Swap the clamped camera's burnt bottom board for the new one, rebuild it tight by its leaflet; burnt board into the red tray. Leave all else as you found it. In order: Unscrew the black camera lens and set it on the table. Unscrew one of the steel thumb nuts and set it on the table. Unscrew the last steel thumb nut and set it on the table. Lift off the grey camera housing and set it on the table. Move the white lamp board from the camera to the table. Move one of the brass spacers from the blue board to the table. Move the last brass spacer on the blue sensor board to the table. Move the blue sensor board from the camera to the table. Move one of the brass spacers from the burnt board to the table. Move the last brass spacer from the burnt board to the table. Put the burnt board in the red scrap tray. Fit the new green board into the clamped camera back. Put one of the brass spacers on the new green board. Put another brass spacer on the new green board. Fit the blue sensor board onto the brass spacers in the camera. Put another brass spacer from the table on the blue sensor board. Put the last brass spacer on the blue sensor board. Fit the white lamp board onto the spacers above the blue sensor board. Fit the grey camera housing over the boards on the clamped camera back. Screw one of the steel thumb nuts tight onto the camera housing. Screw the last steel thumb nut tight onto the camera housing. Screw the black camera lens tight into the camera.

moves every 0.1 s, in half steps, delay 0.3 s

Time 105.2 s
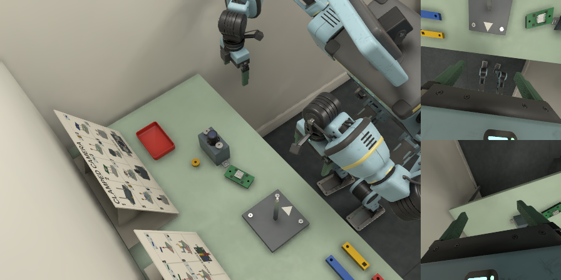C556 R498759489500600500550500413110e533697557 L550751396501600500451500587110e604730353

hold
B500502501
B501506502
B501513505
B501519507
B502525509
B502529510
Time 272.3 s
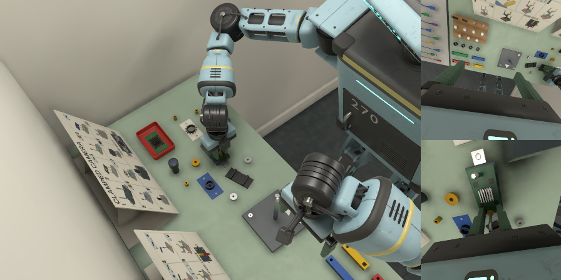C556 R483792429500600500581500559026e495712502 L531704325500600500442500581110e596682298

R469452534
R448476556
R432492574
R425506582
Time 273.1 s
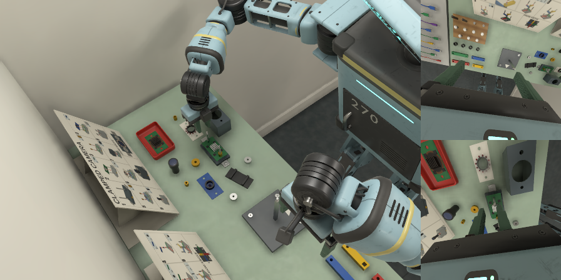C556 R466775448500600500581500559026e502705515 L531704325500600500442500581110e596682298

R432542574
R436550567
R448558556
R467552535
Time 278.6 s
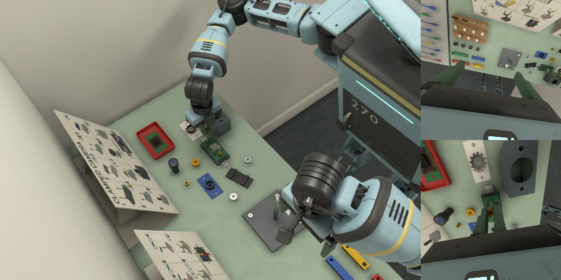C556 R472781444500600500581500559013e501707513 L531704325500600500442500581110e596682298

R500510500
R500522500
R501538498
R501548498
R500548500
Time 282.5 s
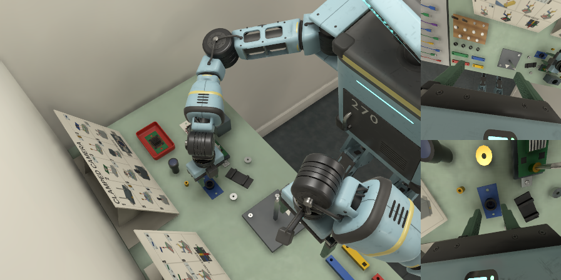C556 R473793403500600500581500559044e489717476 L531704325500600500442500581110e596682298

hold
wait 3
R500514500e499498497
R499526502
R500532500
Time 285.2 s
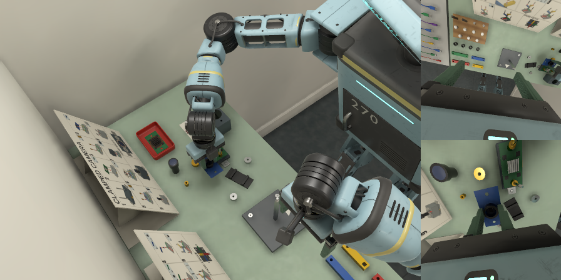C556 R475777417500600500581500559031e491708492 L531704325500600500442500581110e596682298

R508510562
R502518530
R500516511
hold
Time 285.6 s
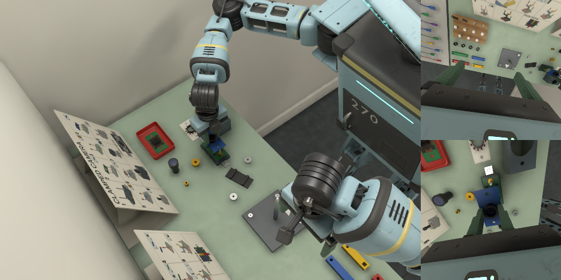C556 R477775435500600500581500559031e498706508 L532704326500600500442500581110e596682298

R500500500
hold
hold
hold
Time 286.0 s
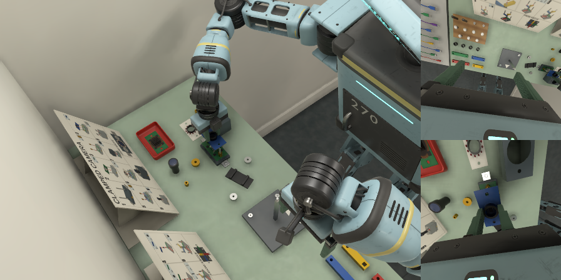C556 R477777436501600500581499559031e498706509 L531704325500600500442500581110e596682298

hold
R500504500
R500508500
R499510502
R499510502
R500510500
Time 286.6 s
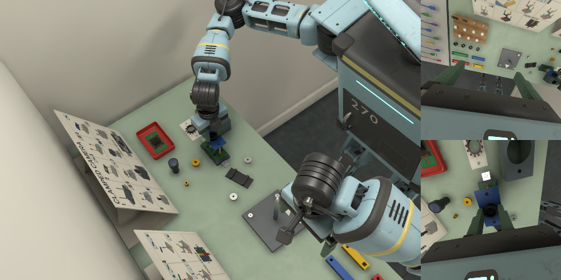C556 R477778436501600500581500559031e498706509 L531704325500600500442500581110e596682298

R500508500
R500504500
R500502500499500502500
hold
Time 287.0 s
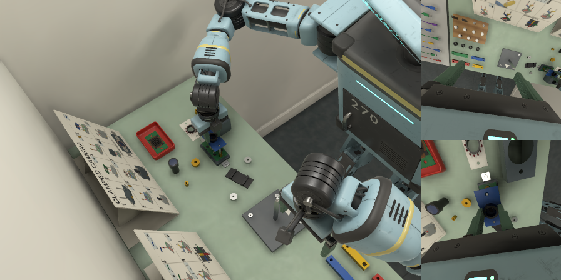C556 R477780437501600500581499559031e498707509 L531704325500600500442500581110e596682298

hold
R500512500
R500528500
R500540500
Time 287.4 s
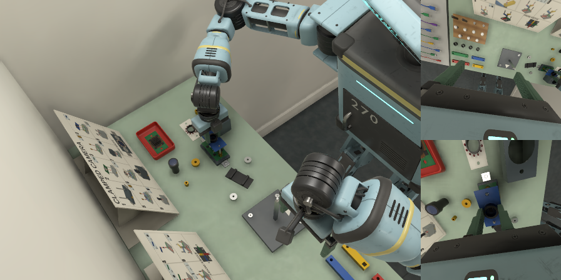C556 R477781437500600500581500559031e498707509 L531704325500600500442500581110e596682298

R500544500
R500534500
R500518500
R500508500
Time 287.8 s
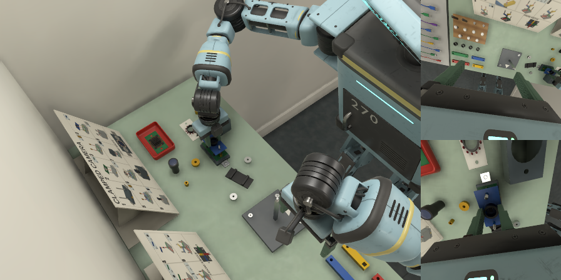C556 R477789437500600500581500559031e498710507 L531704325500600500442500581110e596682298

hold
hold
R500502500500500500513
hold
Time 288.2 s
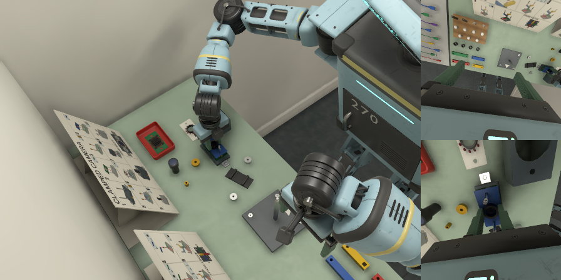C556 R477791437500600500581500559031e498711507 L532704325500600500442500581110e596682298

R500500500
hold
hold
hold
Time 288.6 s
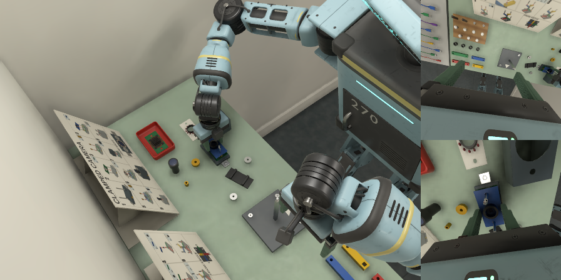C556 R477791437500600500581500559044e498711507 L531704325500600500442500581110e596682298

R500484500
R500468500
R500448500e501476509
R499436497501500498482
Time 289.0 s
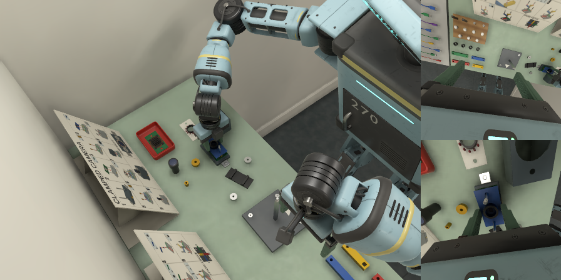C556 R477789437500600500581500559044e498710507 L531704325500600500442500581110e596682298

R489444488
R478464471500500500500
R464486451
R449500433
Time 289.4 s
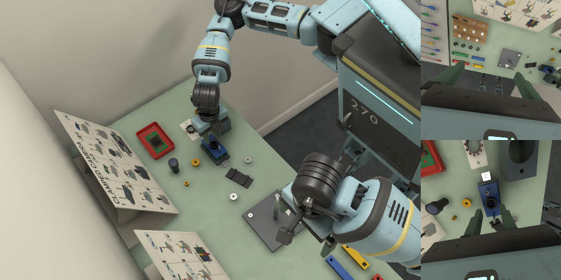C556 R476776435500600500581500559026e497706508 L532704325500600500442500581110e596682298

R444512425
R446524426
R448534431500500500500
R450546436e485518416
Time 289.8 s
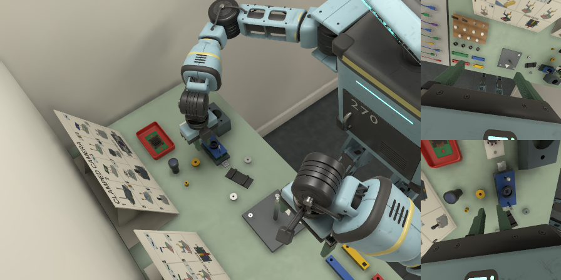C556 R466777422500600500581500559026e491708494 L531704325500600500442500581110e596682298

R458558445
R468562459
R482554479
R492534493
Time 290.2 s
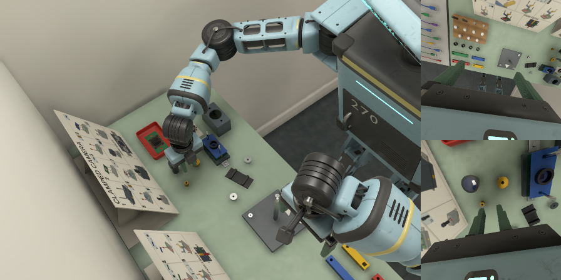C556 R455788407501600500581499559026e488713475 L531704325500600500442500581110e596682298

R498518499
hold
hold
hold
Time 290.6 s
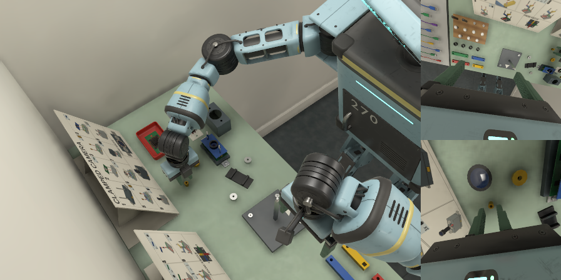C556 R453794405501600500581499559026e488717470 L531704325500600500442500581110e596682298

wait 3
R500512500
R500526500
R500534500
R500530500
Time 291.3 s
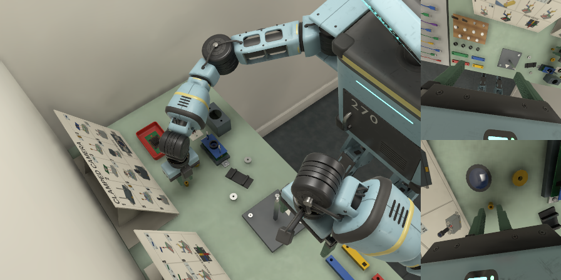C556 R453795405500600500581500559026e488717470 L531704325500600500442500581110e596682298

R500518500
hold
hold
R500500500500500500474
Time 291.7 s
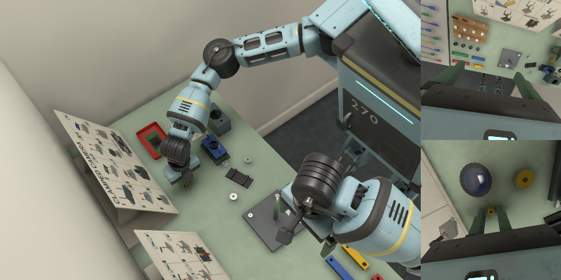C556 R453801405500600500581500559026e489720468 L531704325500600500442500581110e596682298

hold
hold
hold
hold
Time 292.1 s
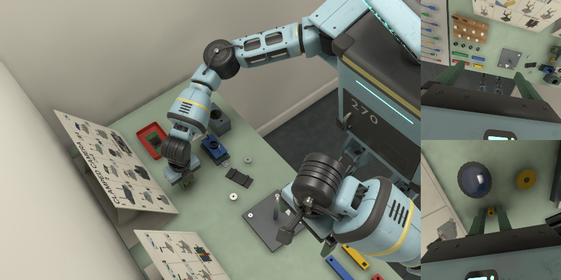C556 R453801405500600500581500559016e489721468 L531704325500600500442500581110e596682298

hold
R500486500
R502468501
R513444511
R528426523e495458549
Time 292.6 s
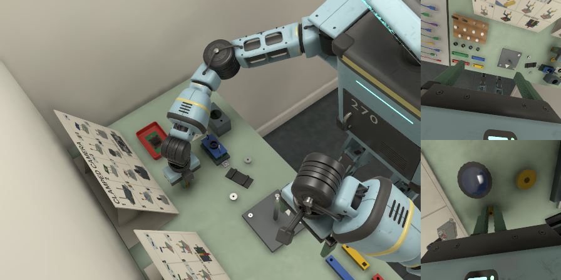C556 R453800405500600500581500559013e489720469 L531704325500600500442500581110e596682298

R544422537e500454566
R561432551e507464577
R572444559e515472584
R576458563e520478581
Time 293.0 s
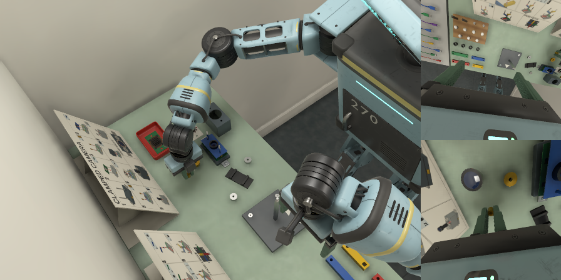C556 R461784411500600500581501559013e488712479 L531704325500600500442500581110e596682298

R576470563e524482576
R571486559
R551502541
R530516523
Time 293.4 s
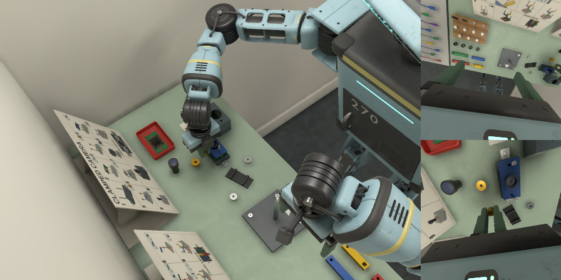C556 R477775425500600500581500559013e492707497 L531704325500600500442500581110e596682298

R512514508
hold
hold
hold
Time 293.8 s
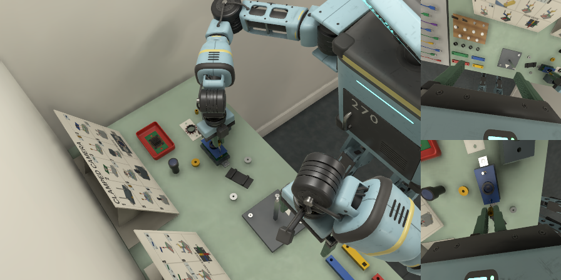C556 R483777429501600500581500559013e495707504 L531704325500600500442500581110e596682298

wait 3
R499504502
R499508502
R497510501
R498510499
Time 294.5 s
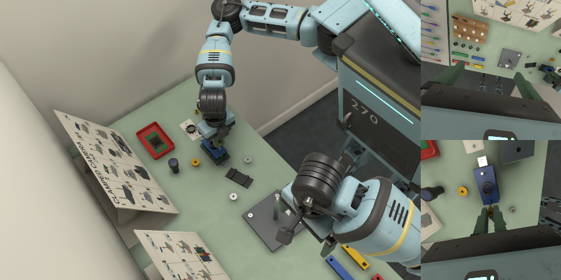C556 R483777429501600500581500559013e495707504 L531704325500600500442500581110e596682298

R500510500
R500508500
hold
R502502501
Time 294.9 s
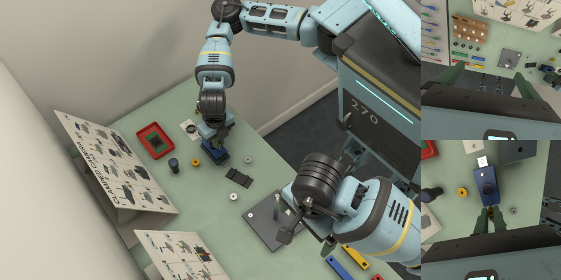C556 R482780429501600500581500559013e495708504 L531704325500600500442500581110e596682298

hold
hold
R500512500
R500526500
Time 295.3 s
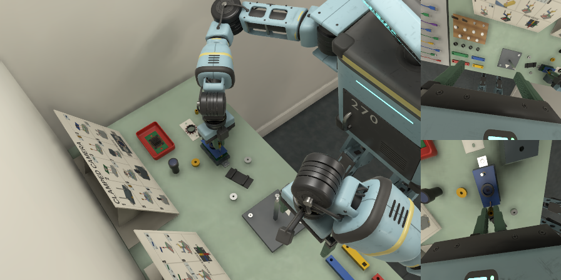C556 R483781429501600500581500559013e495708504 L531704325500600500442500581110e596682298

R500538500
R498544499
R500534500
R500518500
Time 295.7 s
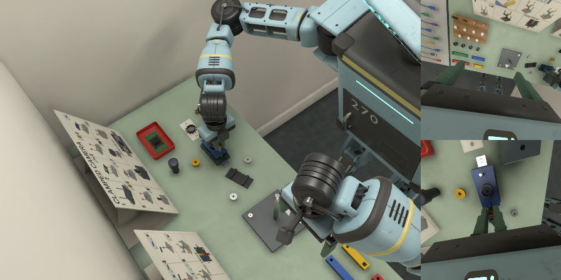C556 R483784429501600500581499559013e495710503 L532704325500600500442500581110e596682298

hold
R500502500
hold
hold
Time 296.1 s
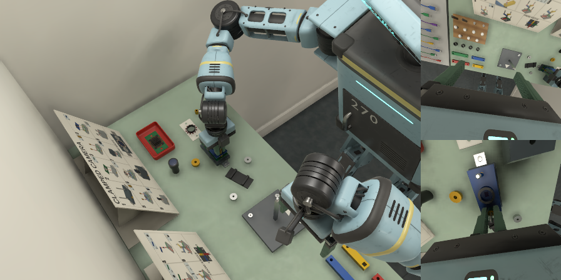C556 R483790429501600500581500559013e495712502 L531704325500600500442500581110e596682298

R500500500500500500513
hold
hold
hold
hold
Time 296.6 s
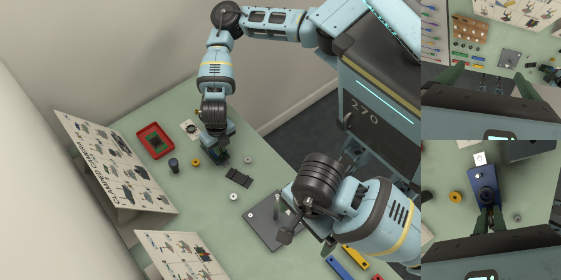C556 R483791429501600500581500559026e495712502 L531704325500600500442500581110e596682298

hold
R500488500
R500470500
R500448500
R499434504
R491436518e507470522
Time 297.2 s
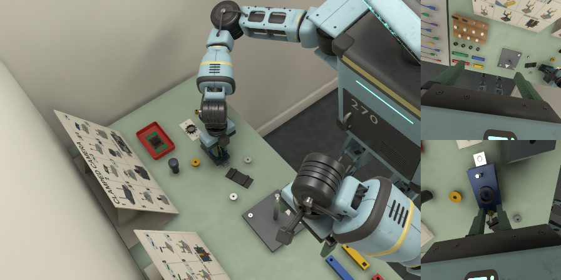C556 R483789429501600500581500559026e495711503 L531704325500600500442500581110e596682298

R484450541
R472466567
R463482587
R457498597
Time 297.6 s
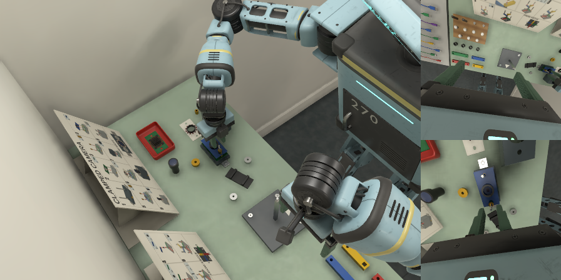C556 R481774434500600500581500559026e497705508 L531704325500600500442500581110e596682298

R457510597
R459520594502500501500
R459528594
R462538589
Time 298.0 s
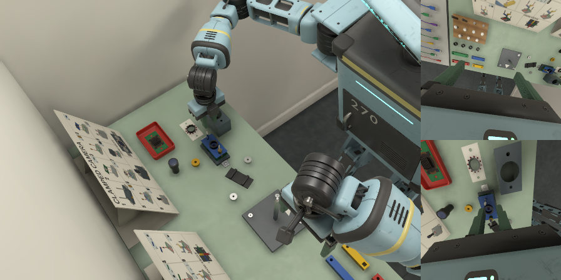C556 R472773454501600500581500559026e507703521 L531704326500600500442500581110e596682298

R464550583
R469564570
R477570553
R487558530
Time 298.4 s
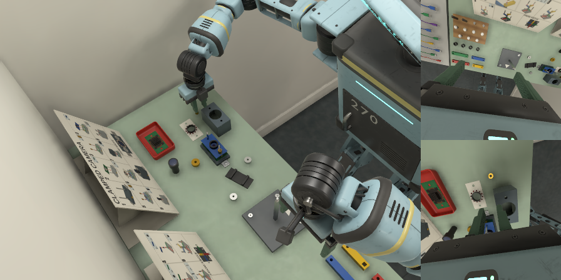C556 R464780471501600500581500559026e513703527 L532704325500600500442500581110e596682298

R496538511
R499518502
hold
R500500500
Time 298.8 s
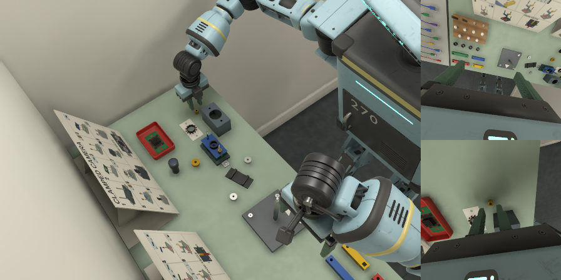C556 R460793481501600500581499559026e512704527 L531704325500600500442500581110e596682298

hold
hold
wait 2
R500514500
R500528500
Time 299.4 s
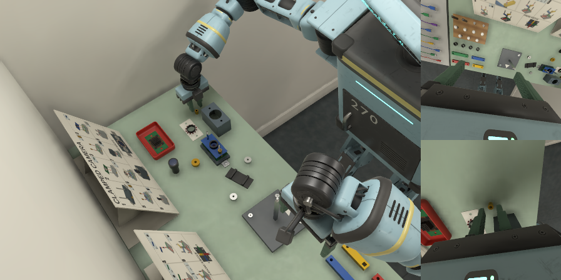C556 R460795481500600500581500559026e512705526 L531704325500600500442500581110e596682298

R501532498
R498530499
R498518499
hold
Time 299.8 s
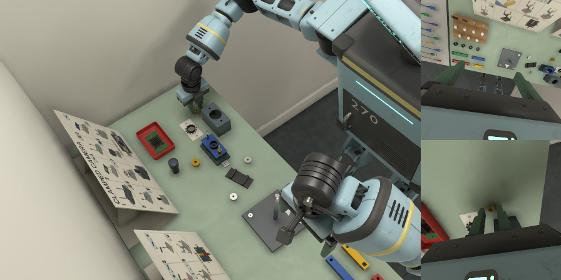C556 R460800481500600500581500559026e511706525 L531704325500600500442500581110e596682298

hold
R500500500500500500474
hold
R500500500
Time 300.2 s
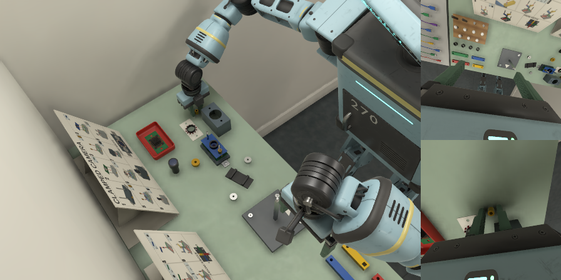C556 R460802481500600500581500559026e510707524 L531704325500600500442500581110e596682298

hold
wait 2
R500486500
R500468500
R502442494
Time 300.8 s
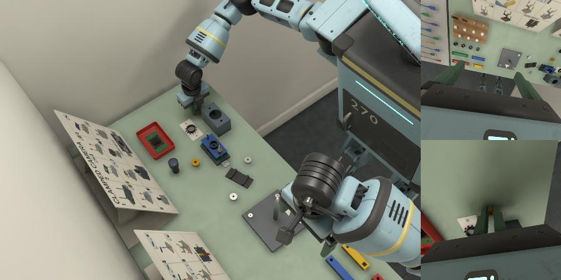C556 R460802481501600500581499559013e510707524 L531704325500600500442500581110e596682298

R507424487
R511416470
R515420452
R521430433
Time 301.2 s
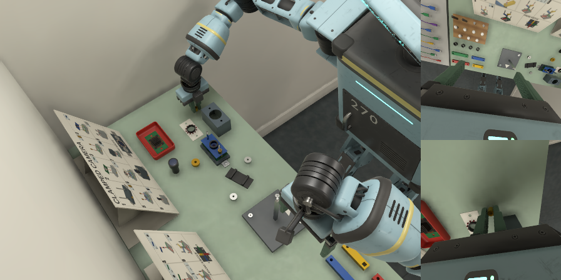C556 R460790480500600500581500559013e513704527 L531704325500600500442500581110e596682298

R526446420
R527464412e467498467
R528480408
R527500410
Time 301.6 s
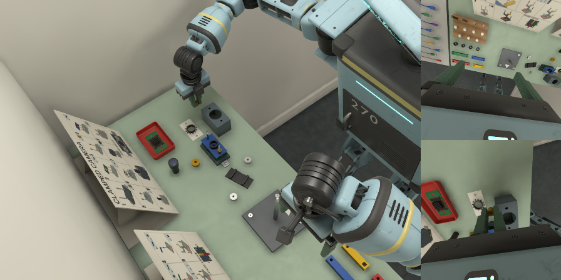C556 R464776468500600500581500559013e511703526 L531704325500600500442500581110e596682298

R527524423
R516528448
R506526477
R503516492
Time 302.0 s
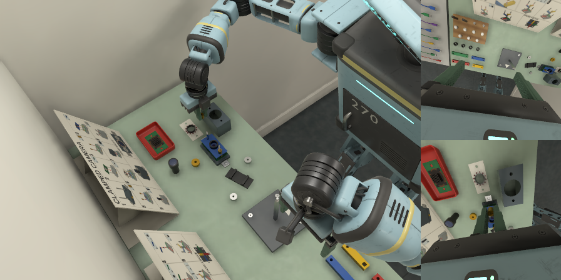C556 R470773449500600501581499559013e502704516 L531704325500600500442500581110e596682298

hold
hold
hold
hold
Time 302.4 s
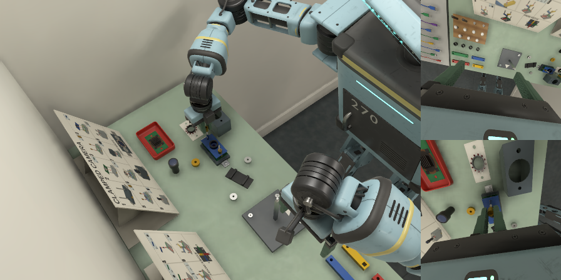C556 R472777444500600500581499559013e501705513 L531704325500600500442500581110e596682298

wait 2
R500506500
R500510500
R500510500
R500510500
R500510500
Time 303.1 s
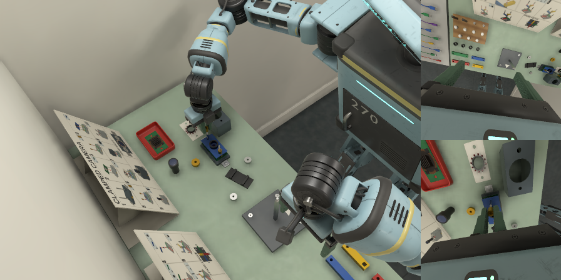C556 R472779444501600500581499559013e501706513 L531704325500600500442500581110e596682298

R500508500
R500504500
hold
hold
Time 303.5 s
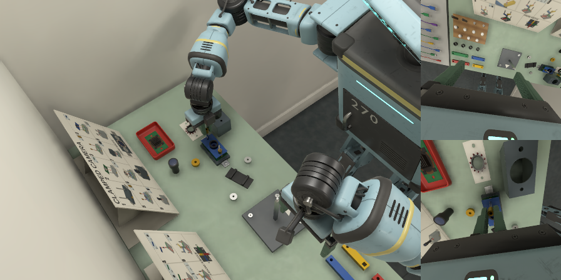C556 R472781444500600500581499559013e501706513 L531704325500600500442500581110e596682298

R500512500
R500526500
R500538500
R500542500
R500532500
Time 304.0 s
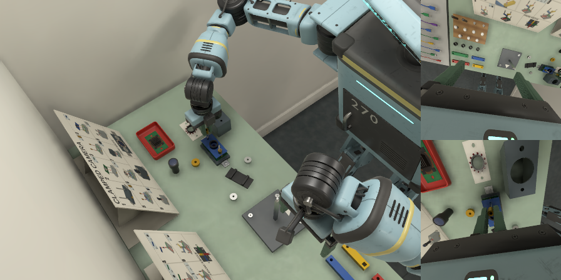C556 R472783444501600500581499559013e500707512 L532704325500600500442500581110e596682298

R500520500
R498508499
hold
hold
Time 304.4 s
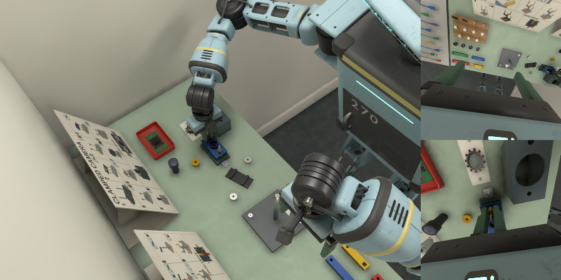C556 R472790444501600500581499559013e500709511 L531704325500600500442500581110e596682298

R500502500
hold
hold
R500502500500500500513
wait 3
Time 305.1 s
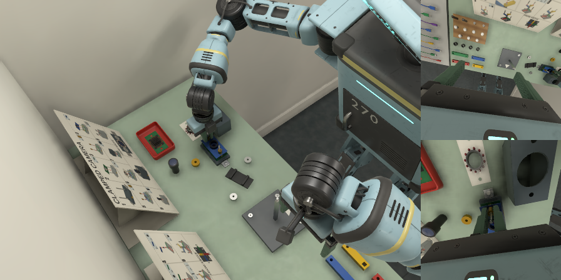C556 R472791444500600500581499559013e500710511 L532704325500600500442500581110e596682298

R500498500
hold
hold
hold
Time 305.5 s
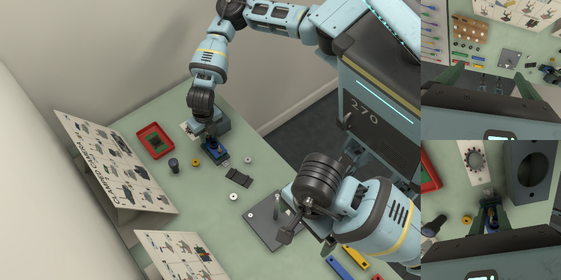C556 R472791444500600500581499559026e500710511 L531704325500600500442500581110e596682298

R500484500
R500466500
R500446500
R499436504500500500518e504472512
R486450514e507478515
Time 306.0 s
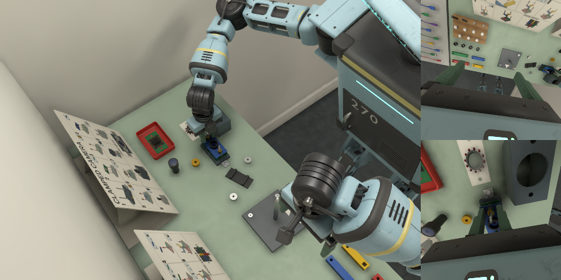C556 R472788444500600500581500559026e500709512 L531704325500600500442500581110e596682298

R472474531
R454508552
R441536564
R441558564
